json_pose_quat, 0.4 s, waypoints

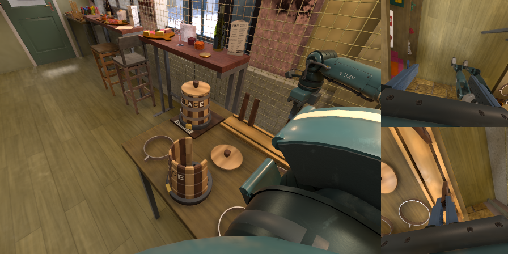R 201 -698 1030, 0 0 -100, -16 -99 0, 7. L 372 411 1297, 0 0 -100, 0 -100 0, 110. Base. Head -43 41. Camera 91 -58 1427, 55 -51 -66, -68 -73 0
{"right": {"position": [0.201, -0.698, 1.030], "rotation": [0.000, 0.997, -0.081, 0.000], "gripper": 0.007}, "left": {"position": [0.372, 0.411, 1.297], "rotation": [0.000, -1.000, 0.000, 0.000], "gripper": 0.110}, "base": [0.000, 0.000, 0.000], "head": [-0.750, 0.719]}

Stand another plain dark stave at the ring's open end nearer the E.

{"right": {"position": [0.211, -0.648, 1.079], "rotation": [0.001, 0.992, -0.127, 0.001], "gripper": 0.000}, "left": {"position": [0.372, 0.412, 1.297]}, "head": [-0.748, 0.720]}
